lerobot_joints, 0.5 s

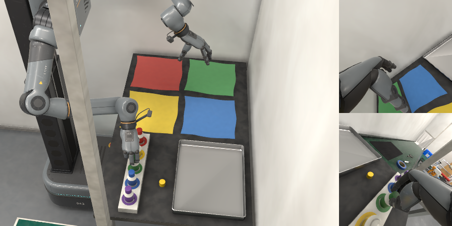R joints -13 53 -29 110 4 -86 118, 390 -438 107, 1 -1 -100, 17 -99 1, 16, tips 17 30 123, 25 61 125, 6 63 124, -14 43 57. L joints 79 29 -68 80 -132 77 -111, 602 -75 345, 0 0 -100, -100 0 0, 96, tips 17 13 122, 29 -106 123, 6 -107 125, -18 -107 121. Torso joints 843. Base. Camera 587 -1446 1492, -4 68 -74, 100 9 2
{"right_j1.pos": -12.6, "right_j2.pos": 52.9, "right_j3.pos": -28.6, "right_j4.pos": 109.7, "right_j5.pos": 3.8, "right_j6.pos": -86.4, "right_j7.pos": 118.5, "right_grip.pos": 17, "right_thumb_x.pos": 16.9, "right_thumb_y.pos": 29.8, "right_thumb_z.pos": 123.4, "right_index_x.pos": 24.8, "right_index_y.pos": 61.5, "right_index_z.pos": 124.7, "right_middle_x.pos": 5.6, "right_middle_y.pos": 63.3, "right_middle_z.pos": 123.9, "right_ring_x.pos": -13.5, "right_ring_y.pos": 42.7, "right_ring_z.pos": 56.5, "left_j1.pos": 78.5, "left_j2.pos": 28.8, "left_j3.pos": -67.6, "left_j4.pos": 80.5, "left_j5.pos": -131.9, "left_j6.pos": 77.1, "left_j7.pos": -111.0, "left_grip.pos": 100, "left_thumb_x.pos": 16.8, "left_thumb_y.pos": 12.6, "left_thumb_z.pos": 122.0, "left_index_x.pos": 29.1, "left_index_y.pos": -106.0, "left_index_z.pos": 123.5, "left_middle_x.pos": 5.6, "left_middle_y.pos": -106.9, "left_middle_z.pos": 124.6, "left_ring_x.pos": -18.0, "left_ring_y.pos": -107.0, "left_ring_z.pos": 121.0, "t1.pos": 842.7, "forward.pos": 0.0, "left.pos": 0.0, "turn_left.pos": 0.0}

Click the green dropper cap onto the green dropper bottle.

{"right_j1.pos": -12.6, "right_j2.pos": 52.9, "right_j3.pos": -28.6, "right_j4.pos": 109.7, "right_j5.pos": 3.8, "right_j6.pos": -86.4, "right_j7.pos": 118.5, "right_grip.pos": 33, "right_thumb_x.pos": 16.8, "right_thumb_y.pos": 20.5, "right_thumb_z.pos": 123.6, "right_index_x.pos": 26.0, "right_index_y.pos": 72.0, "right_index_z.pos": 124.8, "right_middle_x.pos": 5.6, "right_middle_y.pos": 72.8, "right_middle_z.pos": 124.1, "right_ring_x.pos": -13.4, "right_ring_y.pos": 41.2, "right_ring_z.pos": 60.4, "left_j1.pos": 78.5, "left_j2.pos": 28.8, "left_j3.pos": -67.6, "left_j4.pos": 80.5, "left_j5.pos": -131.9, "left_j6.pos": 77.1, "left_j7.pos": -111.0, "left_grip.pos": 100, "left_thumb_x.pos": 16.8, "left_thumb_y.pos": 12.6, "left_thumb_z.pos": 122.0, "left_index_x.pos": 29.1, "left_index_y.pos": -106.0, "left_index_z.pos": 123.5, "left_middle_x.pos": 5.6, "left_middle_y.pos": -106.9, "left_middle_z.pos": 124.6, "left_ring_x.pos": -18.0, "left_ring_y.pos": -107.0, "left_ring_z.pos": 121.0, "t1.pos": 842.7, "forward.pos": 0.0, "left.pos": 0.0, "turn_left.pos": 0.0}
